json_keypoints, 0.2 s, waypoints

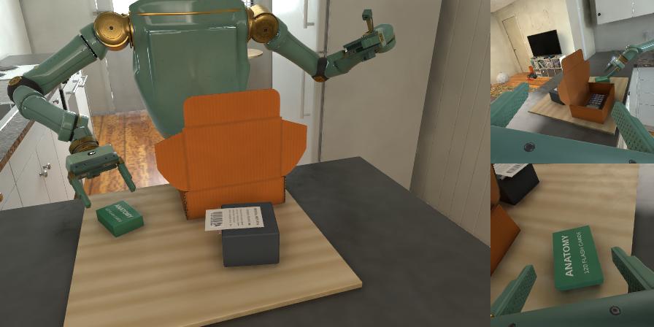R 503 -289 74, 72 35 -60, 44 -90 1, 100. L 353 401 336, 50 -87 -7, -80 -43 -42, 110. Base. Camera 1361 -189 509, -88 24 -42, 28 96 -3
{"right": {"points": [416.3, -330.9, 145.9, 475.9, -234.9, 73.4, 529.3, -342.8, 74.4]}, "left": {"points": [293.5, 504.4, 344.5, 300.7, 372.8, 309.1, 405.2, 428.2, 363.2]}, "base": [0.0, 0.0, 0.000]}

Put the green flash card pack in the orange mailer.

{"right": {"points": [435.8, -323.4, 127.5, 493.8, -226.5, 54.8, 549.1, -333.5, 56.2]}, "left": {"points": [293.1, 505.2, 343.8, 300.4, 373.6, 308.4, 404.8, 429.0, 362.5]}, "base": [0.2, 0.0, 0.000]}
